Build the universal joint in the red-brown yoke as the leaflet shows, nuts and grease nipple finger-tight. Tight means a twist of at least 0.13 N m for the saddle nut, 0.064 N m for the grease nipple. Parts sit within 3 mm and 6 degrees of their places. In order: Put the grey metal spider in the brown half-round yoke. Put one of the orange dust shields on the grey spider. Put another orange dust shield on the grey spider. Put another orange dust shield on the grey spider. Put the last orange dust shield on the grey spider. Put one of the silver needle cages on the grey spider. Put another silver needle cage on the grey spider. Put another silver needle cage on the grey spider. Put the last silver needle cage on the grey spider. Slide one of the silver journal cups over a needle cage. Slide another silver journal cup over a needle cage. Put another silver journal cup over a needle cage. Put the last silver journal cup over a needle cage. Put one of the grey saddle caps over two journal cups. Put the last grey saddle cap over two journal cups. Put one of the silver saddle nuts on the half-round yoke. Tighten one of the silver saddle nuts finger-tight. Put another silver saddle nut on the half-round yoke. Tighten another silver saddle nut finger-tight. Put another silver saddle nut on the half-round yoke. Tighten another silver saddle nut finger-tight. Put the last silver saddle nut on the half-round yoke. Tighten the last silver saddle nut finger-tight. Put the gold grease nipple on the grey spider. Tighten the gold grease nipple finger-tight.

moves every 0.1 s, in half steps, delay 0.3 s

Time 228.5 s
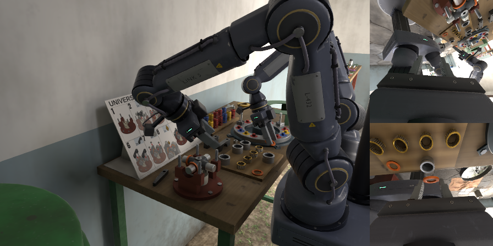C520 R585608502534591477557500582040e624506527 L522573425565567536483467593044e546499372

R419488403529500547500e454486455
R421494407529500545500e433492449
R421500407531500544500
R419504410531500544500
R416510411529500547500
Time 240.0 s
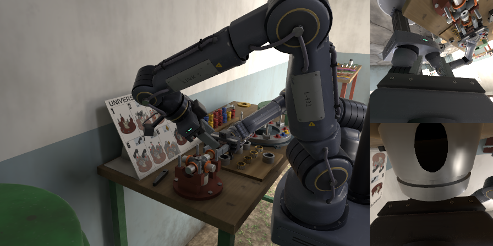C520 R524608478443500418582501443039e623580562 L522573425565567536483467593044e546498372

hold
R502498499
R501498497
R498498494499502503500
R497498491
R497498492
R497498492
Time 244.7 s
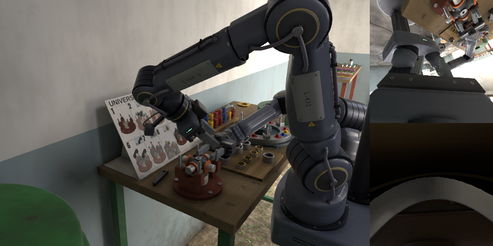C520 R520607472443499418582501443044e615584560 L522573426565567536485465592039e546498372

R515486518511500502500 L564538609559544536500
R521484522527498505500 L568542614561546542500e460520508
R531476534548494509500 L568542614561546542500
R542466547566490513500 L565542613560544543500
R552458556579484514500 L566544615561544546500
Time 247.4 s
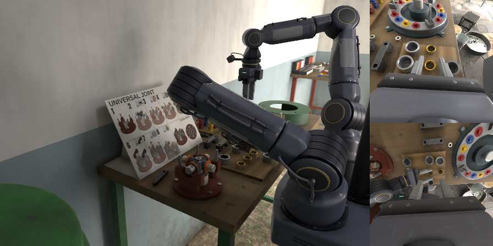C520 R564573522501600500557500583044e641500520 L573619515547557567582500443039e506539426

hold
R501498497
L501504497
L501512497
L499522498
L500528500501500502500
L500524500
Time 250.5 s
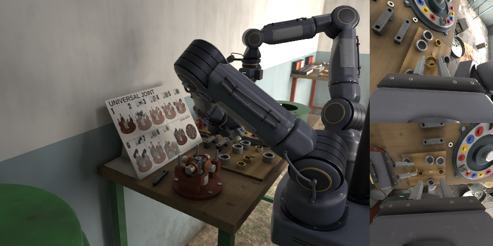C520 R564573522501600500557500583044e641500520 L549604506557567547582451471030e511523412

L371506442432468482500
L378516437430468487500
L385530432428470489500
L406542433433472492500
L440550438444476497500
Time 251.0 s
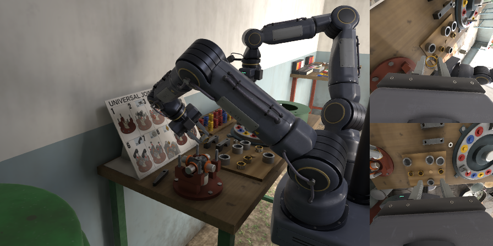C520 R564573522501600500557500583044e641500520 L517601493564574522569433528030e511524417

L474542452461484499500
L498526469479492501500
L505512483492496501500
hold
L503502497
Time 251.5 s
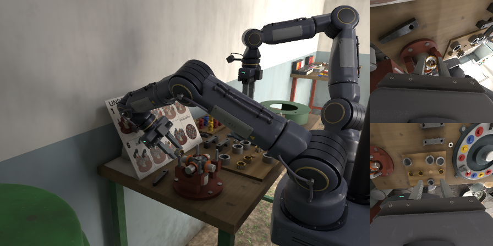C520 R564573522501600500556500583044e641500520 L497610478567575498553455572030e507536426

hold
hold
hold
L501500497
L505500496
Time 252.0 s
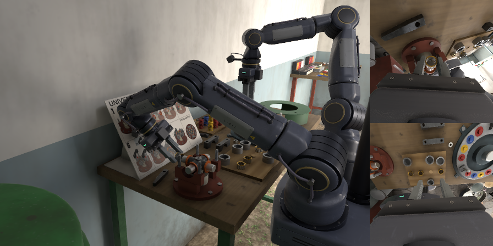C520 R564573522501600500557500583044e641500520 L497612476567575496552458574030e507536425

L506500494
L510500492
L513500489
L517498488
L521498486
L520498484
L519498487
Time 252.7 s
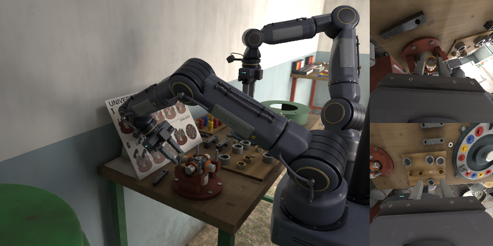C520 R564573522501600500557500583044e641500520 L499612474566575496552458574030e508534424

L514498491
L509498495
hold
L503498497
hold
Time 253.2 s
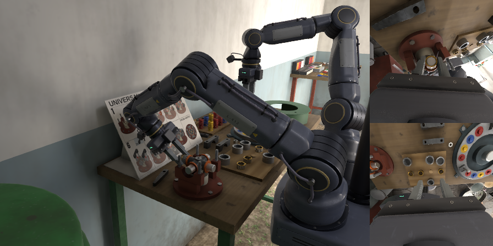C520 R564573522501600500557500583044e641500520 L503612471566575496552458574030e509531421

hold
R501498497500500500495 L503500497498500501510
L503500497498500501506
hold
R504500499
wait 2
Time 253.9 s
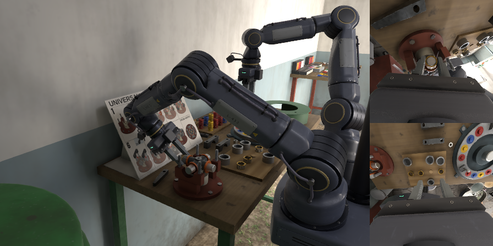C520 R564573521501600500557500582044e641500520 L503612471566575496552458575030e509530421

R501502496498492501500 L498496501
R501510491496478499500 L496492499
R503524484487456498500e489520534 L491482499
R502538476478430497500 L487468498
R501550468471408497500 L483450489501500502500
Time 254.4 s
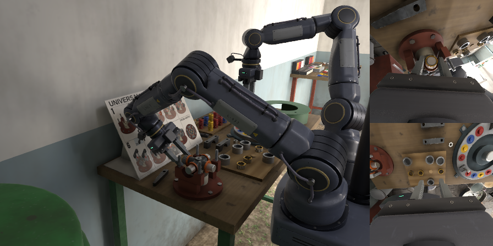C520 R564573521501600499555500584039e641500520 L503612471566575496552458575036e509530421

R502554463466398501500 L484434472501500504500
R504558463462394507500e465572580 L486426443501498508500
R504556464460398514500e469582579 L493436413500498511500
R503556465458400519500e468592577 L497448389500498511500
R503556465457402524500e466602571 L498462375500500511500
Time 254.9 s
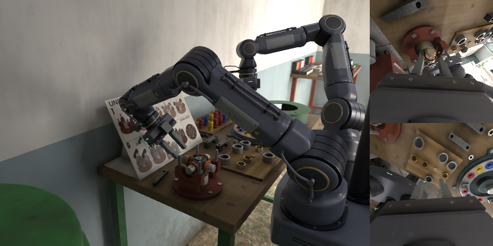C520 R564584515509598482494519598039e635509533 L499602469565576496552459574036e511526419

R501558468453404529500 L498474369500498511500
R502558470453408534500 L501482370500498511500
R503560471450410539500 L503486370500498511500
R503560471447412542500e477636542 L503490365498500511500
R503560478449422541500e479638531 L503492365498500511500
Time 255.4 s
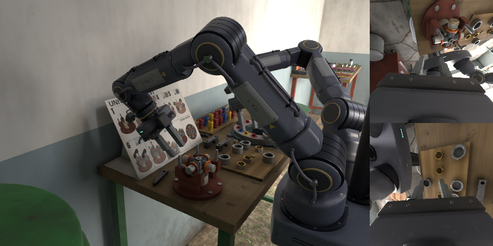C520 R564599506519589458419539544039e627533552 L498590441557582497555464575036e521511399

R501556485458438536500 L503494370500498511500
R503546490471460527500 L503498370500498511500
R502534493484478516500 L503500365500498511500
R501518497 L504502367498498511500
L503502372498498511500
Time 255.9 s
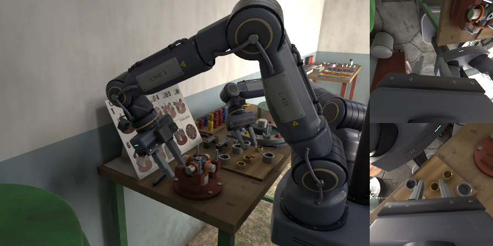C520 R565614501528574439406508467039e622565561 L498588408549587498557470576036e534502382

R502500499500500500500 L502504372500498511500
L503508376500498511500
L503510395499500509500
L503508425499500509500
L502504459
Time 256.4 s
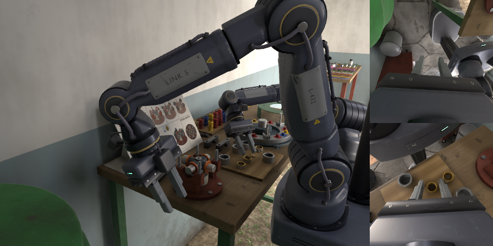C520 R564619500529571436410499457039e621571562 L498589374540592499558475578036e544499375

hold
hold
hold
hold
hold
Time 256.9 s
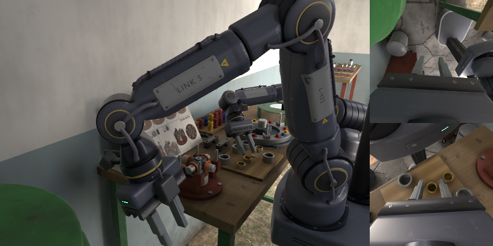C520 R565619500530571436410499457039e621571562 L498591357535594499559478578036e545499373

R503498501 L503500501
R503498503
L503498501
L503498501
hold
R500500500
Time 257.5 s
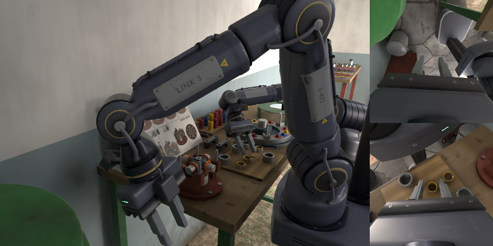C520 R565619500530571436410499457039e622571562 L498591357535594499559479578036e545499373

R500506500
R502514499
R501524497499500498500
R502528499
R502524499
R502514499
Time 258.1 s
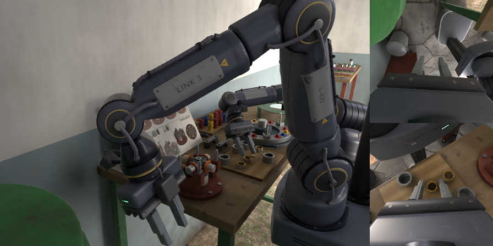C520 R565621500530571436410499457039e621572562 L498591358535594499559479578036e545499373

R502506499
hold
R502500499
hold
R502498499500500500461
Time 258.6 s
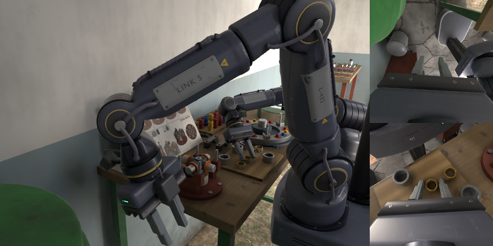C520 R565625500530571436410500457039e621575562 L498591357535594499559479578036e545499373

R502498499
hold
hold
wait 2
R502498499
R502492499
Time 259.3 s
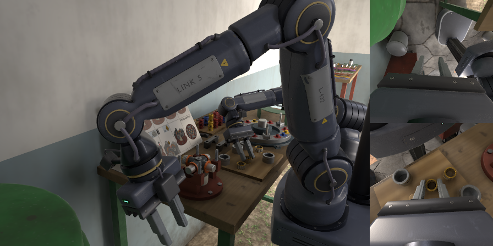C520 R564625500530571436410500457030e621575562 L498591358535594499559479578036e545499373

R501482497503500501500
R498464488508500510500
R491452475514498523500e506458500
R483452453526494537500e496442495
R474458433537490551500e481428488
R466468416545488556500e456418477
R462478411547488555500e432410463
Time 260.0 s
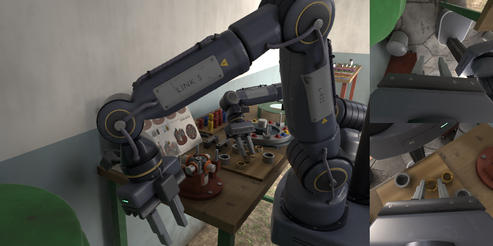C520 R563619498525576440410496457030e621569562 L498591358535594499559479578036e545499373

R462486410548486553500e408404443
R461490414549486548500e392404422
R464494422548488540500e383416403
R465494430544490535500e386430388
R466496434545490533500e390444374
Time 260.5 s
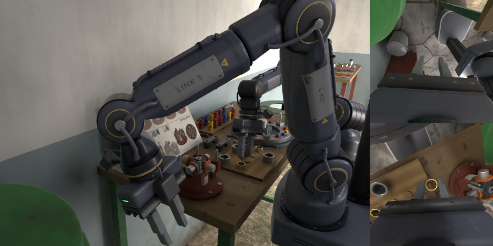C520 R555612478489596476422477441030e608547554 L498591357535594499559479578036e545499373

R465496436545490531500e398460360
R458498441549490530500e406476349
R451500445550490529500e417490343
R447504459547492526500
R450504477539494520500
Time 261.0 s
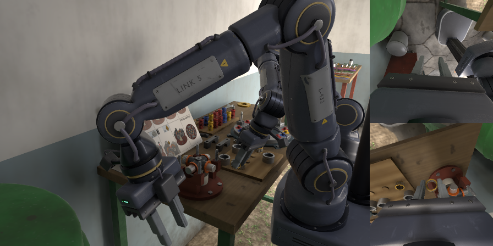C520 R545611459460590513436482425030e579531524 L498591357535594499559479578036e545499373

R464504496524496513500
R480502503511498507500
R493500505503500501500
hold
hold
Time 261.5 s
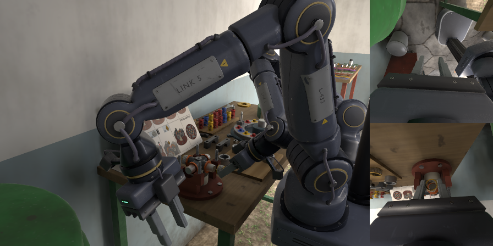C520 R532612451442571540443500418030e565530494 L498591357535594499559479578036e546499373

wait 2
R503498501
R499498504501500502500
R498498505
R494500508
R491500510
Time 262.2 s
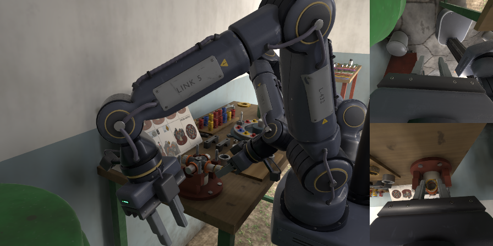C520 R531612451442570541443500418030e565530494 L498591357535594499559479578036e545499373

R487498511
R485498512
R484498514e501506515
R486498514e501506515
R490498508
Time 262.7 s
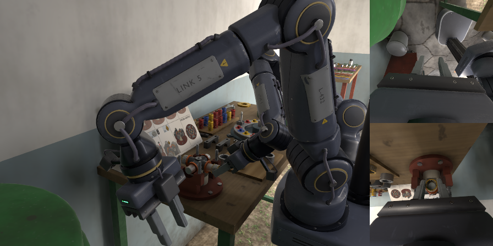C520 R528612453441570541443500418030e565530496 L498591357535594499559479578036e545499373

R495498504
hold
R501498502
hold
hold
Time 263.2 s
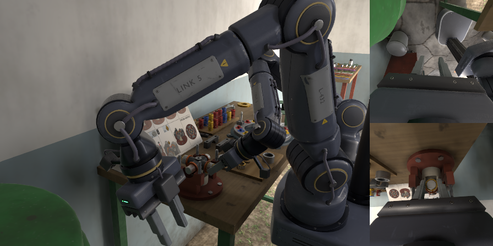C520 R525612455442570541443500418030e565531498 L498591357535594499559479578036e546499373

R501498502501500502510
R501498502501500502509
hold
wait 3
R506498498
R509494497
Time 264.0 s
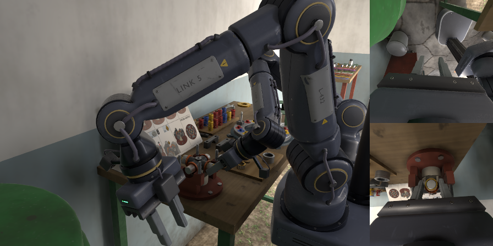C520 R524612456441570541443500418039e565531499 L498591357535594499559479578036e545499373

R513484495
R519470493499500498500
R529456503497502497500
R542450523491504493500e540466547
R555456555485506486500e560466585
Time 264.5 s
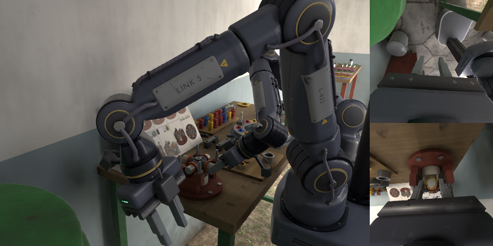C520 R526610455441570541443500418039e566530498 L498591357535594499559479578036e546499373

R568472584481506481500e583470615
R574488601477508478500e603478625
R576500607477508478500e620488623
R574506607479510478500e630496611
R574512607479510478500e640502597
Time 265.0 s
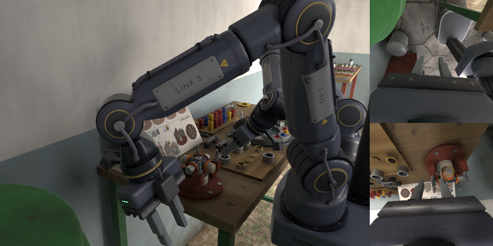C520 R539601467451580534440497420039e579522513 L498591357535594499559478578036e545499373

R570516603479510478500e642508579
R566516602481508477500e638512560
R566520602481508477500e633520546
R566524604481510477500e627526536
R569532605481512477500e613532526
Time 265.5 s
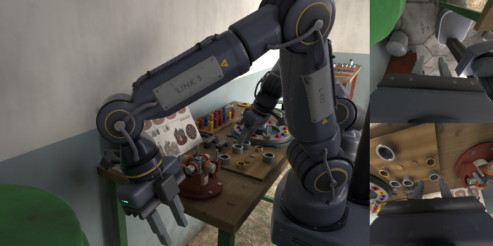C520 R557603494470593520433495426039e613521540 L498591357535594499559478578036e545499373

R570538607482512474500e595538522
R560546593485510476500e564540520
R546554571487508481500e536542519
R531548544492504488500e517536517
R516534522497502492500
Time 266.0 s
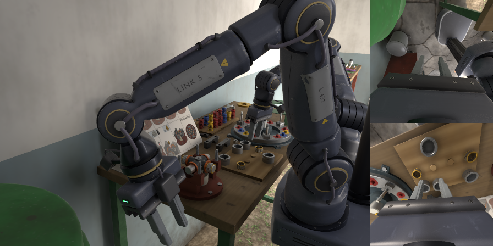C520 R574611520492600505426498433039e644528549 L499591357535594499559479578036e545499373

R506518506
hold
hold
hold
R502506499
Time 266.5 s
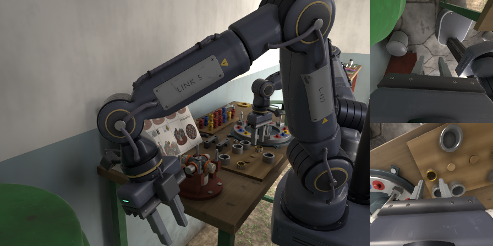C520 R579621529500600500424500435039e649535553 L498591358535594499559479578036e545499373

R502514499
R501524497
R501530497
R502526499
R502514499
R502504499
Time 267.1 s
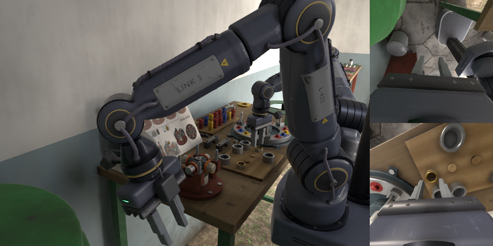C520 R579623528500600500424500435039e648537553 L498591358535594499559479578036e545499373

hold
hold
R502500499498500501461
hold
hold
hold
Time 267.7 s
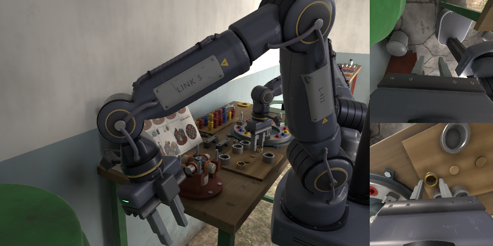C520 R579627528500600501424500435039e647539555 L498591358535594499559479578036e545499373

hold
hold
R502494499
R502486499
R499474498498510501500
R494460494493528505500e519484489
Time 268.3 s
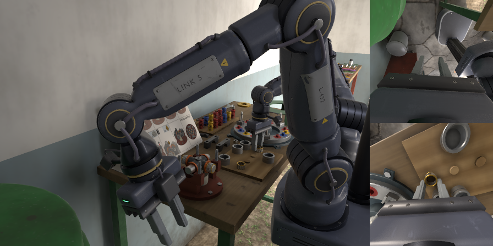C520 R579627528500600500424500435030e647539555 L498591358535594499559479578036e545499373

R486454486483552506500
R479458478474576509500
R468466471465594508500
R463472467459600504500e513496495
R458476464454600497500e503504501
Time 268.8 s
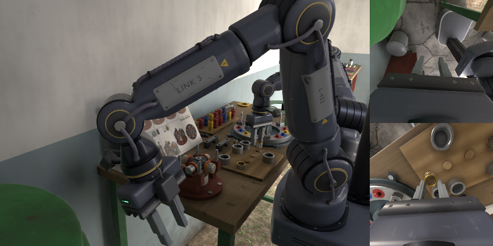C520 R578620527497600495413495451030e650536552 L498591358535594499559479578036e545499373

R457482462453596493500e497504503
R456484460449596488500e495504504
R458486460445594483500e491506505
R458486460441590478500e487510507
R456488460438586473500e484514510
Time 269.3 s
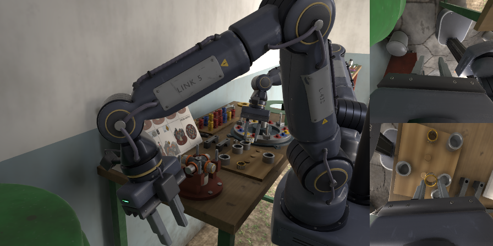C520 R568613519480593469407492537030e652534551 L498591358535594499559479578036e545499373

R456488460436582468500e481518513
R459490462432578465500
R458490460431572461500
R458490460427568456500
R456492460424564453500
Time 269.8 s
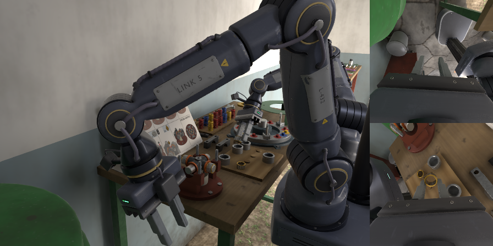C520 R556610509464576446464542583030e649536553 L498591358535594499559479578036e545499373

R458492460423560449500
R458492460419552446500
R458492460419546446500
R458494460416540443500e462570520
R460496459417534440500e461572516
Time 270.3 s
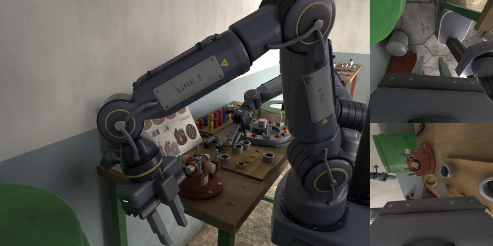C520 R545608498452552429534586540030e641545557 L498591358535594499559479578036e545499373

R459496457414528437500e458576513
R461498456414522437500
R462498458422514443500
R467500461435508453500
R475500466455504467500
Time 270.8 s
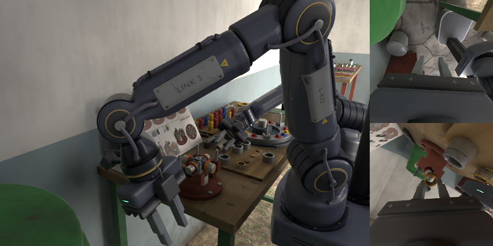C520 R533607488445521419575555464030e631561562 L498591358535594499559479578036e545499373

R485502476477502483500
R493502487492502494500
R498500494
hold
hold
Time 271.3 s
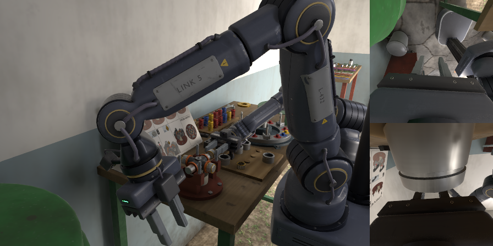C520 R525608479443500418582501443030e621575562 L498591357535594499559479578036e545499373

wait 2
R501498497
R499498496502500499500
R495498493
R495498491
R493498487
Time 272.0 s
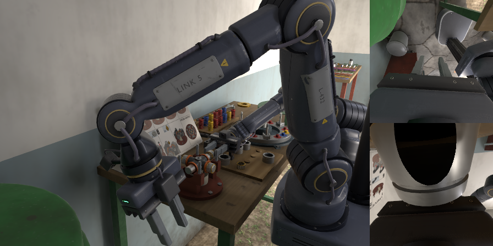C520 R525608478443500418582500443030e621576561 L498591357535594499559479578036e545499373

R492498484501500502500
R489498481
R489498481
R490498482
R494498489
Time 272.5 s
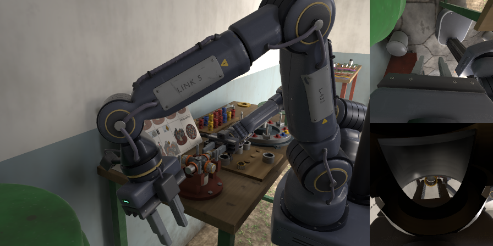C520 R523608476443501418582500443030e618576561 L498591358535594499559479578036e545499373

R497498492
hold
hold
R502498499500500500510 L502498499500500500503
R502498499500500500507
